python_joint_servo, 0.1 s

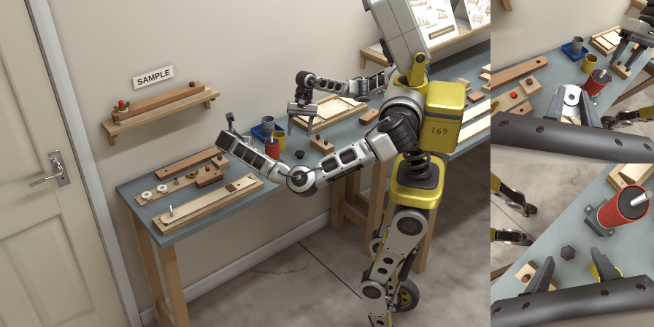R joints 40 32 -38 107 -116 100 -62, 431 -123 963, 4 32 -95, 92 35 16, 64. L joints 58 26 -42 62 -80 77 -66, 579 91 1029, 7 -82 -57, -100 -9 0, 25. Torso joints 479. Base. Camera -15 1486 2030, 32 -75 -59, -94 -35 -6
right.servo_j([0.699, 0.559, -0.658, 1.863, -2.020, 1.752, -1.089])
right.gripper.move(0.064)
left.servo_j([1.019, 0.459, -0.737, 1.084, -1.401, 1.345, -1.154])
left.gripper.move(0.025)
torso.move(0.479)
base.move(0.000, 0.000, 0.000)

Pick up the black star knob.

right.servo_j([0.763, 0.566, -0.774, 1.838, -2.036, 1.759, -1.179])
left.servo_j([1.018, 0.459, -0.737, 1.084, -1.401, 1.344, -1.155])
left.gripper.move(0.000)
torso.move(0.480)
